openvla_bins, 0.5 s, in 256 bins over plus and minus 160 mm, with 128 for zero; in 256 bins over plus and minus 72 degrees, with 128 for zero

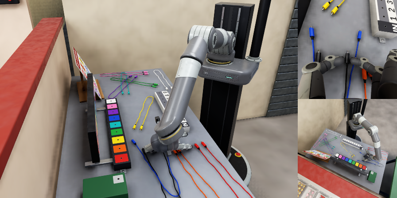R 57 221 1107, -5 41 91, 96 -22 15, 15, tips 0 -20 157, 30 122 159, 0 18 160, -30 125 157. Base. Camera 1535, -1 -88 -48

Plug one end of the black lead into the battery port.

128 126 128 128 128 128 0 128 134 128 128 127 128 128 120 128 128 128 128 128 128 128
